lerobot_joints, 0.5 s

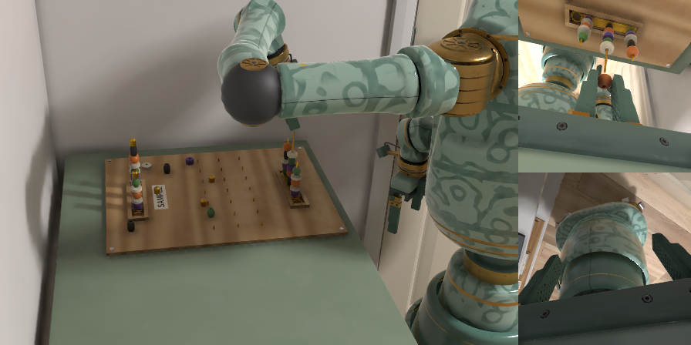R joints -7 4 -41 118 40 -130 86, 228 -60 715, 0 0 -100, 0 -100 0, 110. L joints 97 54 -88 116 141 -103 140, 391 188 999, -23 -25 -94, 73 -69 0, 17. Torso joints 312. Base. Camera -252 1215 1583, 49 -71 -50, -81 -59 3
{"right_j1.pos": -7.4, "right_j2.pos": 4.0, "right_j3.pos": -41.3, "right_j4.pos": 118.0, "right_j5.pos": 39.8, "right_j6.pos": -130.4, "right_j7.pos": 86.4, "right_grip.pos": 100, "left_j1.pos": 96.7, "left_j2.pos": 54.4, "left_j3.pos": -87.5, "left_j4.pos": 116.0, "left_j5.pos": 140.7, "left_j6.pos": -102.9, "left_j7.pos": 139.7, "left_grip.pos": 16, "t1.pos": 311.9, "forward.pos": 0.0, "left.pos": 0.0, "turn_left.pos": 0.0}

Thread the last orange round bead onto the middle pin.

{"right_j1.pos": -7.4, "right_j2.pos": 4.0, "right_j3.pos": -41.2, "right_j4.pos": 118.0, "right_j5.pos": 39.8, "right_j6.pos": -130.4, "right_j7.pos": 86.4, "right_grip.pos": 100, "left_j1.pos": 94.9, "left_j2.pos": 54.4, "left_j3.pos": -87.7, "left_j4.pos": 116.0, "left_j5.pos": 138.5, "left_j6.pos": -101.5, "left_j7.pos": 138.7, "left_grip.pos": 0, "t1.pos": 311.9, "forward.pos": 0.0, "left.pos": 0.0, "turn_left.pos": 0.0}
